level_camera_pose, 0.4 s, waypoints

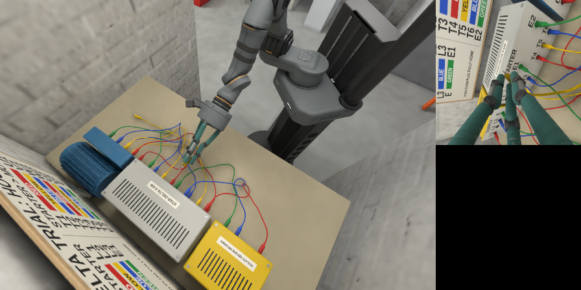R -83 609 250, -51 50 -69, -55 43 72, 15. Base. Camera 831, 2 90 45, 100 -3 0
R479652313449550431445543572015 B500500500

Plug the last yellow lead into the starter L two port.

R489665298449550430445543571000
